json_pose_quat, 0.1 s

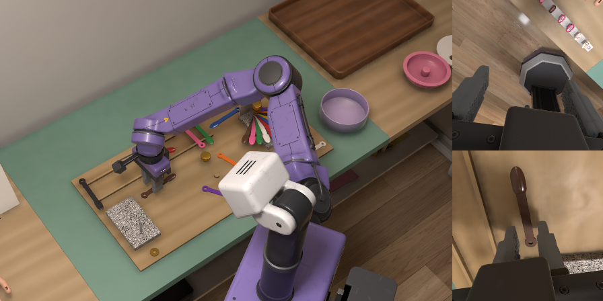R 475 -353 40, -1 0 -100, -90 43 0, 26. L 520 266 326, 0 0 -100, 0 -100 0, 94. Base. Camera -49 624 1655, 19 -57 -80, -93 -37 4
{"right": {"position": [0.475, -0.353, 0.040], "rotation": [0.003, 0.532, -0.847, 0.000], "gripper": 0.026}, "left": {"position": [0.520, 0.266, 0.326], "rotation": [0.000, -1.000, 0.000, 0.000], "gripper": 0.094}, "base": [0.000, 0.000, 0.000]}

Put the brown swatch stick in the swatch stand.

{"right": {"position": [0.475, -0.352, 0.037], "rotation": [0.001, 0.531, -0.848, -0.001]}, "left": {"position": [0.520, 0.266, 0.325]}}
